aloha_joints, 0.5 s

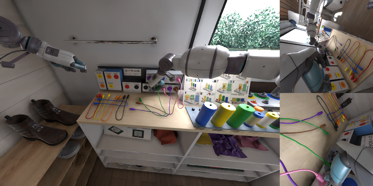R joints 137 37 -108 90 90 -55 -42, 879 -144 50, 39 -40 -83, 11 92 -38, 1, tips 24 43 133, 28 73 135, 8 56 78. L joints 133 74 -81 106 117 -56 -80, 756 335 254, 65 -6 -76, 9 100 0, 14, tips 24 -34 133, 26 -83 135, 8 -54 93. Torso joints 288. Base. Head 0 35. Camera 263 0 454, 81 0 -58, 0 -100 0
[2.313, 1.291, -1.407, 1.844, 2.044, -0.976, -1.399, 0.12, 0.024, -0.034, 0.133, 0.026, -0.083, 0.135, 0.008, -0.054, 0.093, 2.393, 0.647, -1.880, 1.562, 1.563, -0.952, -0.737, 0.01, 0.024, 0.043, 0.133, 0.028, 0.073, 0.135, 0.008, 0.056, 0.078, 0.288, 0.000, 0.000, 0.000, -0.002, 0.619]

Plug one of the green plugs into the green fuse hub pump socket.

[2.313, 1.290, -1.407, 1.843, 2.044, -0.976, -1.400, 0.12, 0.024, -0.034, 0.133, 0.026, -0.083, 0.135, 0.008, -0.055, 0.093, 2.391, 0.646, -1.880, 1.557, 1.565, -0.952, -0.738, 0.13, 0.024, 0.032, 0.133, 0.025, 0.084, 0.135, 0.008, 0.052, 0.087, 0.288, 0.000, 0.000, 0.000, -0.001, 0.620]
